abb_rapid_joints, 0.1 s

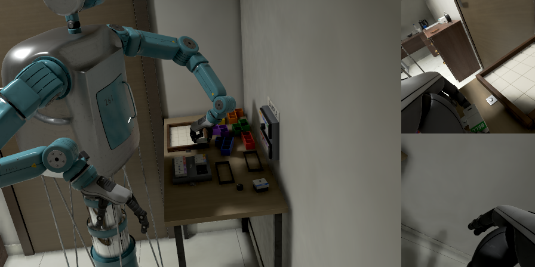R joints -47 46 40 144 47 -66 20, 276 -391 237, 0 0 -100, 100 0 0, 96, tips 15 -12 123, 21 106 124, 4 106 125. L joints 69 48 -110 83 -84 87 52, 295 370 78, -6 28 -96, 98 19 -1, 25, tips 16 -19 124, 15 -73 125, 6 -45 62. Torso joints 417. Base. Camera 683 -1116 841, -23 87 -43, 97 21 -8
T_ROB_R: MoveAbsJ [-47.1,45.6,40.1,143.6,47.3,-65.6,19.7], vmax, fine, tool0;
T_ROB_R: g_MoveTo 96.0;
T_ROB_R: Set_thumb [15.0,-12.0,123.1];
T_ROB_R: Set_index [21.2,105.6,124.3];
T_ROB_R: Set_middle [4.0,106.3,125.3];
T_ROB_L: MoveAbsJ [69.1,48.1,-109.8,83.5,-84.0,87.1,52.1], vmax, fine, tool0;
T_ROB_L: g_MoveTo 25.0;
T_ROB_L: Set_thumb [16.3,-19.0,124.0];
T_ROB_L: Set_index [15.5,-73.0,125.5];
T_ROB_L: Set_middle [6.2,-44.9,62.4];
Set_torso [417.5];
Set_base [0.0,0.0,0.0];

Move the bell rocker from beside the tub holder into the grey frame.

T_ROB_L: MoveAbsJ [69.6,41.8,-109.7,82.0,-80.4,86.4,57.6], vmax, fine, tool0;
T_ROB_L: g_MoveTo 9.8;
T_ROB_L: Set_thumb [17.9,-38.5,119.3];
T_ROB_L: Set_index [17.7,-53.8,121.1];
T_ROB_L: Set_middle [6.2,-45.0,62.3];
